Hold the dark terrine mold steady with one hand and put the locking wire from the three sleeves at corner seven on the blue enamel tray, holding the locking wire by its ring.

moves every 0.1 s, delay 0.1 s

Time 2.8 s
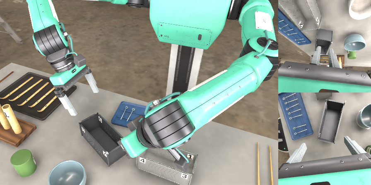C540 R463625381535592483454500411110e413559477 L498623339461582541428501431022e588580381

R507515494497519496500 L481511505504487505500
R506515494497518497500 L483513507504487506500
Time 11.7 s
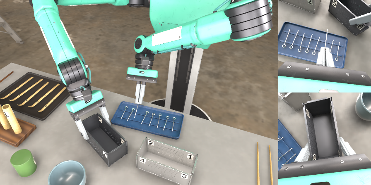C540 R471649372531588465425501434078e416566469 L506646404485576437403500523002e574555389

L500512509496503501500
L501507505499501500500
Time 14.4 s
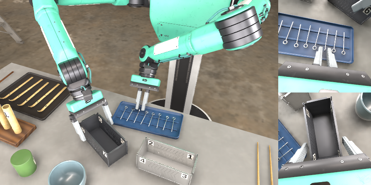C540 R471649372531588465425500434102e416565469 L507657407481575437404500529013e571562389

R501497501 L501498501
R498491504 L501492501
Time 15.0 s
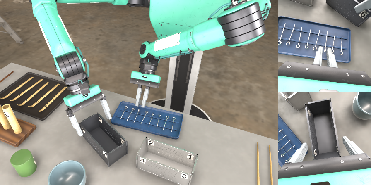C540 R469642374531588465425500434102e414563473 L507651407481576437404500529013e573558389

R495459508 L504465509
R497465505e499487509 L503471508
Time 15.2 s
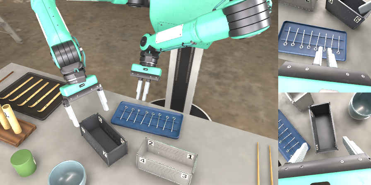C540 R467634377531588465425500434102e412560477 L508643409481576437404500529013e575553390

R498474503e500490506 L503479506
R500486502e500496502 L502489503
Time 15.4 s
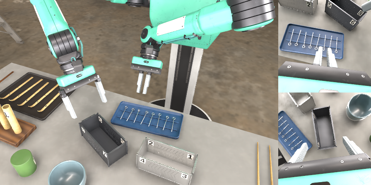C540 R466626378531588465425500434102e412557480 L508637411481576437404500529013e576548390

hold
L501499500
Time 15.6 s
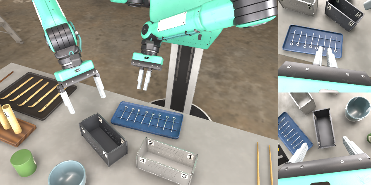C540 R466623378531588465425500434102e412556481 L509634411481576437404500529013e577547391

hold
hold
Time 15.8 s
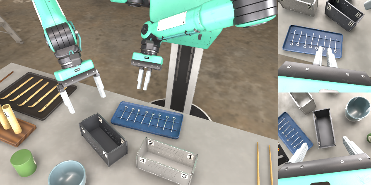C540 R466623378531589465425500434102e412556481 L508635411481576437404500529013e576547391

L501499501
hold
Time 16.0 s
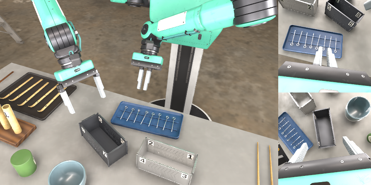C540 R466623378531589465425500434102e412556481 L508634411481576437404500529013e576547391

hold
hold
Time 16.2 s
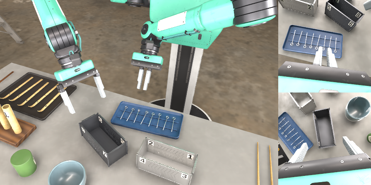C540 R466623378531589465425500434102e412556481 L508634411481575437404500529013e576547391

hold
hold
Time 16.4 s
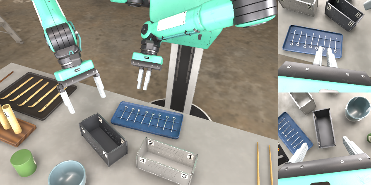C540 R466623378531589465425500434102e412556481 L508634411481575437404500529013e576547391

hold
hold
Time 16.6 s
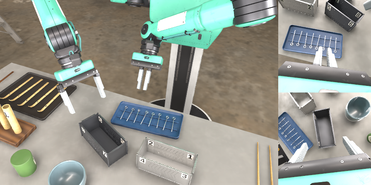C540 R466623378531589465425500434102e412556481 L508634411481575437404500529013e576547391

done
